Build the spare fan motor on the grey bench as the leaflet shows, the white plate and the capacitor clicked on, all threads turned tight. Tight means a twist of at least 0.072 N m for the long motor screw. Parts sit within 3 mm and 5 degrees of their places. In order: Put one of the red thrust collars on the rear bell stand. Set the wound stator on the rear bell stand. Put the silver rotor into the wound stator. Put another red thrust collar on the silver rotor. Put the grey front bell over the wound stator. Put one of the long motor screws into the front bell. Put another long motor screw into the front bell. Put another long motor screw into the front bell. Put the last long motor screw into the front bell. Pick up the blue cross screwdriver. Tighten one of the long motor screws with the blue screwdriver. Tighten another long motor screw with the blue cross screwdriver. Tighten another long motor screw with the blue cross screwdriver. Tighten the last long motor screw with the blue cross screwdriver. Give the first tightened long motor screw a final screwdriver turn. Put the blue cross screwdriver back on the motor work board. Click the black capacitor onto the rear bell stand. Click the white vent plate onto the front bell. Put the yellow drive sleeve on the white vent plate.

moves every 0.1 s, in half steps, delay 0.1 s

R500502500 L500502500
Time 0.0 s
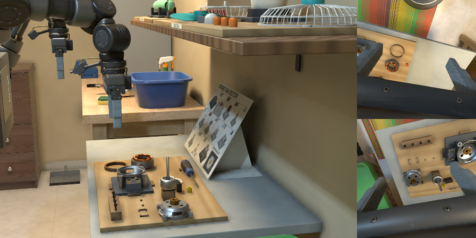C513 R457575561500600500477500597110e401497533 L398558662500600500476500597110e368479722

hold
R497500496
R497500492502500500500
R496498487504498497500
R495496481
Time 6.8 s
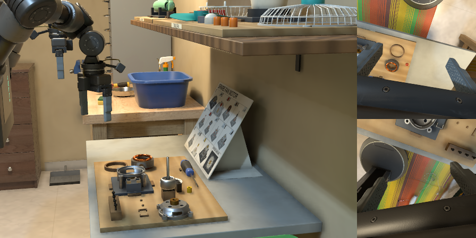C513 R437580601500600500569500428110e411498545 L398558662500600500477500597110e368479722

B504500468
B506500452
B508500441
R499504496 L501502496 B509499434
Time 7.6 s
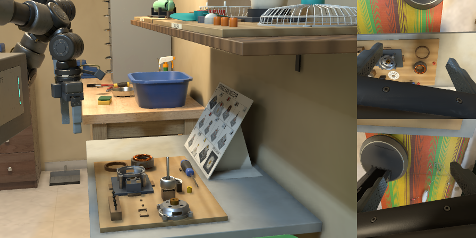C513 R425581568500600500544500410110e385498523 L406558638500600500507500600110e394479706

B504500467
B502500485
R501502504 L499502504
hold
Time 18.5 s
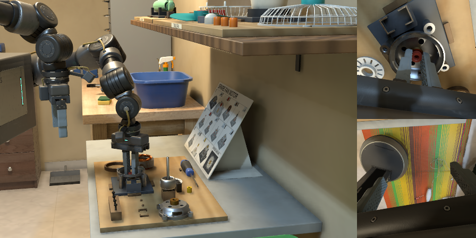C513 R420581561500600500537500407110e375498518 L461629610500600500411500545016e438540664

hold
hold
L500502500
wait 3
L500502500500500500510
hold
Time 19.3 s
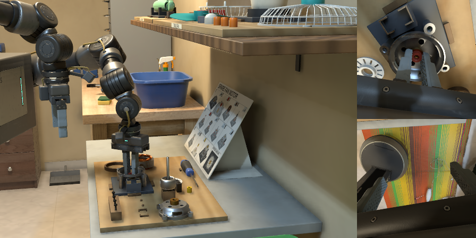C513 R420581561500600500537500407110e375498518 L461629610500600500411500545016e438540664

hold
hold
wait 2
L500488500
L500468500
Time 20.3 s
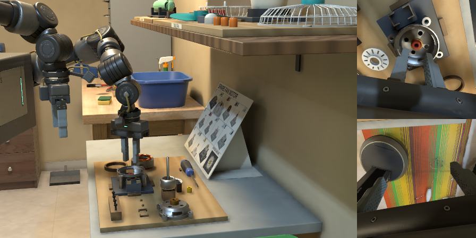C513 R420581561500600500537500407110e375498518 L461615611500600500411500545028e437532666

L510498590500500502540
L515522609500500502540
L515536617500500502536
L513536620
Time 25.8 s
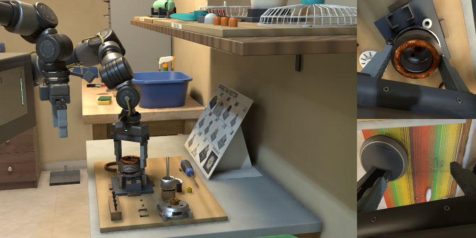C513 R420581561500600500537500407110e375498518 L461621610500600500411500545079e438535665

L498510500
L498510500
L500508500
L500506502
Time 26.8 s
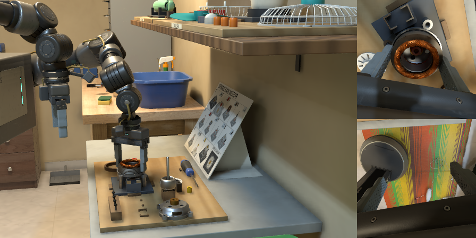C513 R420581561500600500537500407110e375498518 L461624610500600500411500545079e438537665

hold
L498502500500500500510
hold
hold
hold
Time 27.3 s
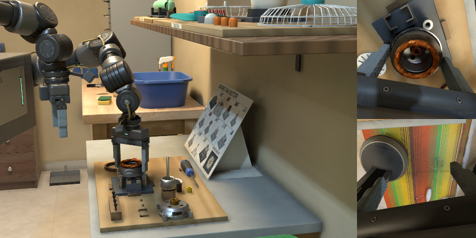C513 R420581561500600500537500407110e375498518 L461624610500600500411500545089e438537665

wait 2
R513506506500500500460 L500488500
R530512511500500500460 L499472504
R561522522500500500460 L493450518
R587530529500500500460 L484440537e499438549
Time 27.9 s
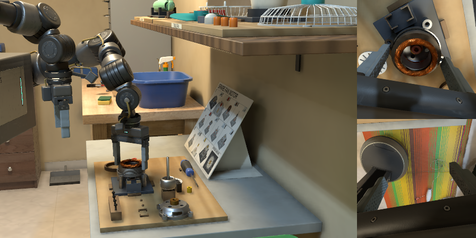C513 R423581562500600500537501407100e378498520 L461621610500600500411500545089e438535665

R604536536500500500460 L471446566e502426581
R609536539500500498460 L459462591
R611538539500500498471 L452472606500500500500
R612538537 L449476611
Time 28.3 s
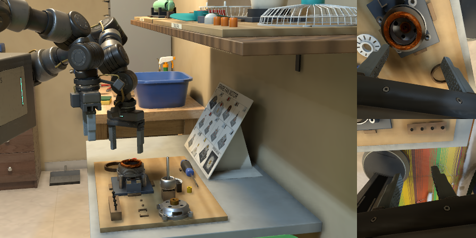C513 R441587568499600501537501407042e393502530 L456611622500600500411500545089e439524679

R612538537e580542575 L449480613
R610538537 L449480613
R610538537 L449480613500500502500
R610538537 L449480613
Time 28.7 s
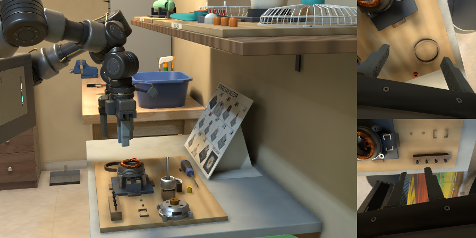C513 R463594575499600501537501407028e409510545 L446606643501600500411501545089e440519702

R608536536e562564611 L450480608
R599536533498500498500e556574618 L453482602
R578528525 L463486580
R552518517 L477492553
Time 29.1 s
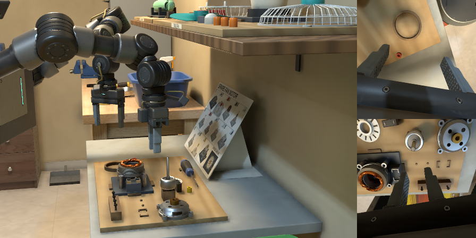C513 R484601582499600500537501407028e422523567 L436601664501600499411501545089e436516724

R526508508 L486498525
Le489486508
R502502498
hold
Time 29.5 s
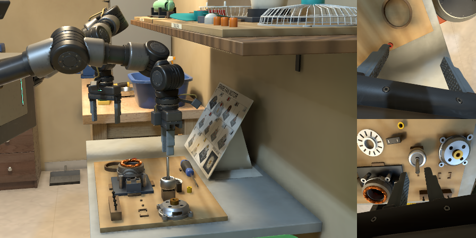C513 R491603585499600500537500407028e426530577 L433600671500600499411501545089e434515731

L500502500
R498506502
R498514500
R498530498
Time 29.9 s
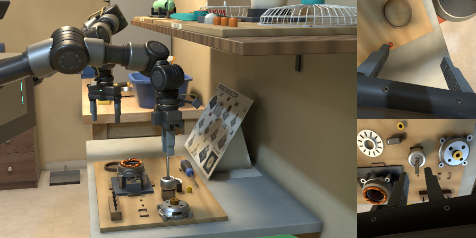C513 R491604585500600500537500407028e426530577 L433600671500600500411500545089e434514730

R500548498
R500558498502500498500
R500562500e510534478
R500554498
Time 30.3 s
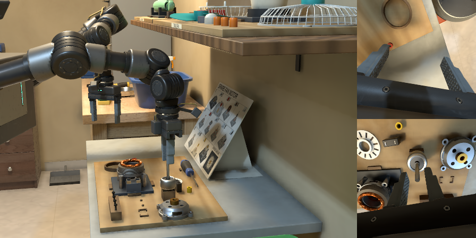C513 R491612585500600500537500407028e427534574 L433600671500600500411500545089e434514730

R498542498
R498524498
hold
R500504502
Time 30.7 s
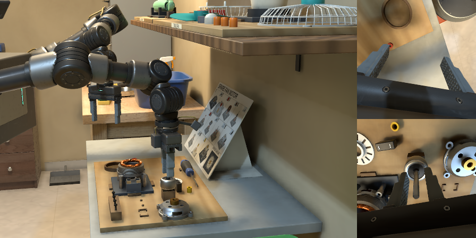C513 R491620584501600500537500407028e428539571 L433600671500600500411500545089e434514730

hold
R500502500500500500472
hold
hold
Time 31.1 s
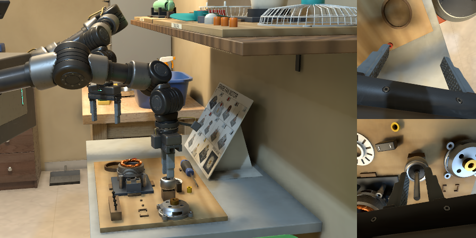C513 R491620584501600500537500407028e428540572 L433600671500600500411500545089e434514730

hold
hold
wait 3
R500492500
R500478500
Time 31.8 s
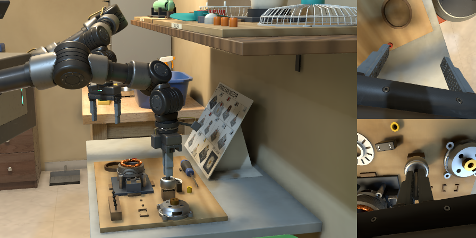C513 R491620584501600500537500407007e428540572 L433600671500600500411500545089e434514730

R498456502
R494438503
R482426513
R468426528
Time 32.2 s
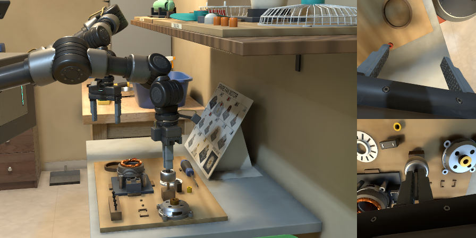C513 R491613585501600500537500407007e427535573 L433600671500600500411500545089e434514730

R447432546
R431440559e468426479
R421450569e464428480
R416462574e467440486
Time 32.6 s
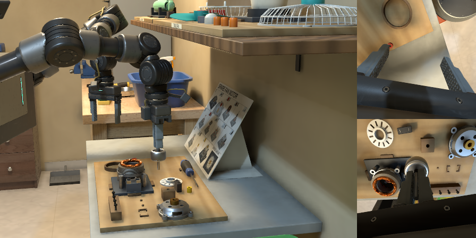C513 R482599593501600500537500407007e422523569 L433600671500600500411500545089e434514730

R416478574e472452491
R421494567e479462498
R442520549e492484499
R463542531e504506497
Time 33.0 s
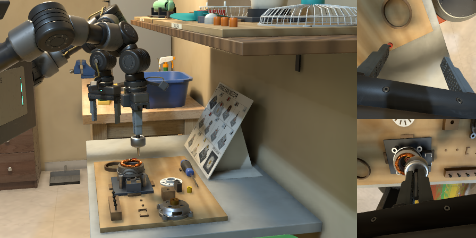C513 R466594606501600500537499407007e417514567 L433600671500600500411500545089e434514730

R484556513
R495554505
R500540500
R498524500
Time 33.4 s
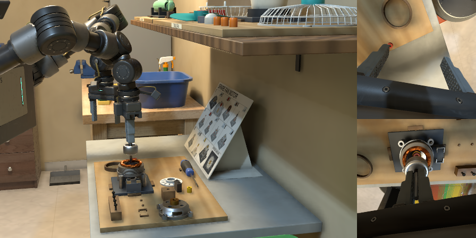C513 R461603610501600500537500407007e419517566 L433600671500600500411500545089e434514730

R498512500
hold
hold
hold
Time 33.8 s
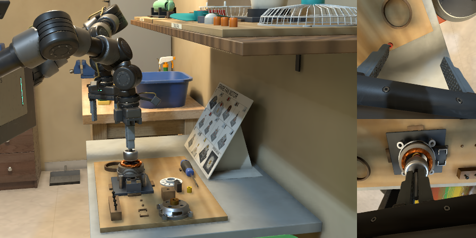C513 R461607610501600500537500407007e421520566 L433600671500600500411500545089e434514730

hold
R498502500
R500506500
R500510500
R500512498
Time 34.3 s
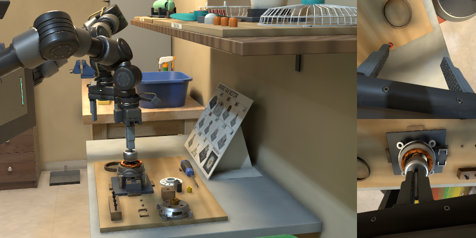C513 R461607610501600500537500407007e421520566 L433600671500600500411500545089e434514730

R498512498
R498512500
R500512500
R500512500
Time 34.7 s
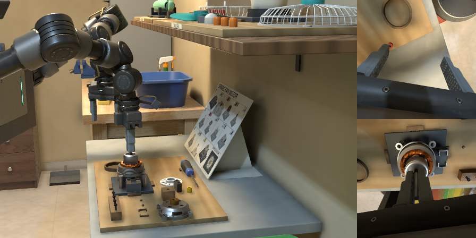C513 R461609610501600500537500407007e421521565 L433600671500600500411500545089e434514730

R500512500
R498512500
R498512500
R498512500
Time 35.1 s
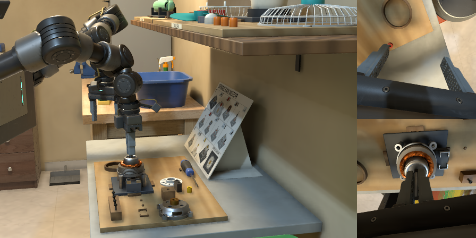C513 R461612610501600500537500407007e422523565 L433600671500600500411500545089e434514730

R500512500
R500512500
R500512500
R500512500
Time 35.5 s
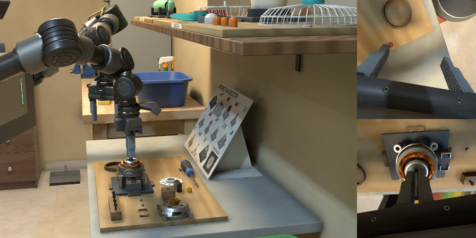C513 R461614610501600500537500407007e423524565 L433600671500600500411500545089e434514730

R500512500
R500512500
R500510500
hold
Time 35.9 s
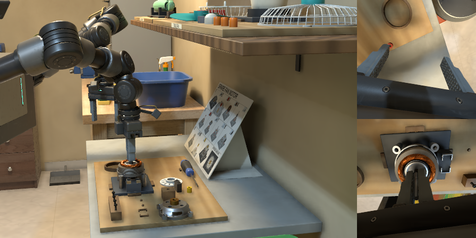C513 R461617610500600500537500407007e423526565 L433600671500600500411500545089e434514730

hold
R500504500500500500510
hold
hold
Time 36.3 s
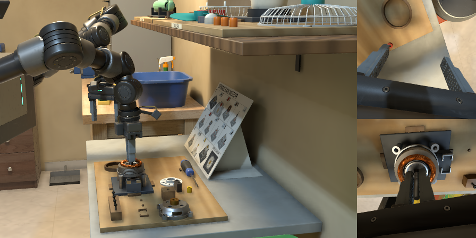C513 R461617610501600500537500407017e424526565 L433600671500600500411500545089e434514730

hold
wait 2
R498488500 L509512503500500500460
R500468500 L519528505500500500460
R500438498 L538550507500500500460
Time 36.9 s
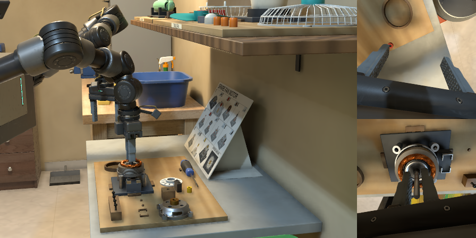C513 R461616610501600500537500407017e423526565 L434601671500600500411500545085e434514730

R501418494 L553568511500500498460
R498418476 L563582513
R498436454 L568588514
R496468421 L568586514500500500500
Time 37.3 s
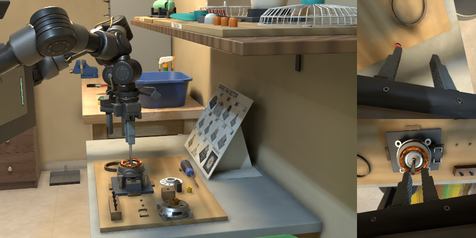C513 R461601608501600500537500407017e419517564 L444615674500600500411500546042e439524731

R497490395e469478428 L563580513
R497502383 L548562510
R495504381 L532542507
R493504381 L517520503
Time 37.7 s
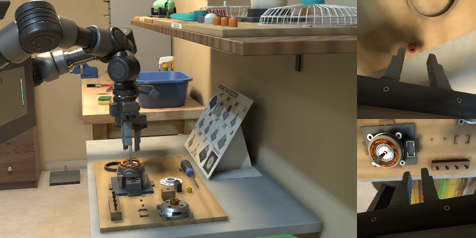C513 R461598588501600500537500407017e414513551 L455629676499600500411499546038e443536731

R495506383 L506508501
R497506383
R497506383
R496506385
